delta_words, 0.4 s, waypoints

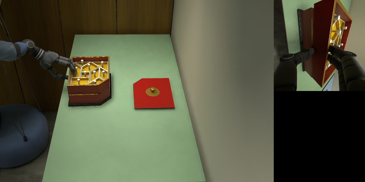R -350 1044 1451, 74 67 5, 67 -74 4, 30, tips 0 -29 176, 15 24 178, -15 24 178. Base. Camera 1955, 1 62 78, 100 -2 0

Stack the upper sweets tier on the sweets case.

R right 0 tipaway 0 close 4t500504500i500499500m500499500 B500500500
